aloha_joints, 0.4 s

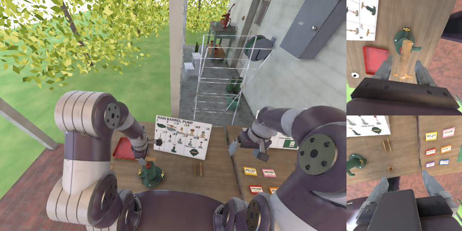R joints 19 -6 12 123 0 51 -19, 312 -278 443, 0 0 -100, 0 -100 0, 94. L joints -1 3 30 126 -1 21 91, 315 187 310, 0 0 -100, -100 1 0, 60. Torso joints 816. Base. Camera 21 7 953, 69 6 -72, 9 -100 0
[-0.009, 0.050, 0.518, 2.197, -0.009, 0.375, 1.583, 0.64, 0.338, -0.106, 0.215, 2.144, 0.000, 0.889, -0.338, 1.00, 0.816, 0.000, 0.000, 0.000]

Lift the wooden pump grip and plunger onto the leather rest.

[-0.011, 0.106, 0.569, 2.178, -0.013, 0.286, 1.587, 0.64, 0.338, -0.106, 0.215, 2.144, -0.001, 0.889, -0.337, 1.00, 0.816, 0.000, 0.000, 0.000]
